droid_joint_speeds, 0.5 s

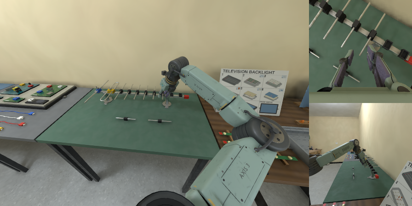R joints 46 97 -70 99 -87 81 16, 803 101 140, 37 30 -88, 63 -77 0, 38. Torso joints 612. Base. Camera 240 21 505, 77 19 -61, 24 -97 0

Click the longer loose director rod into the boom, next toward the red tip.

[0.12, -0.19, 0.12, 0.11, 0.23, 0.12, -0.74, 0.68, -0.001, 0.000, 0.000, 0.000]
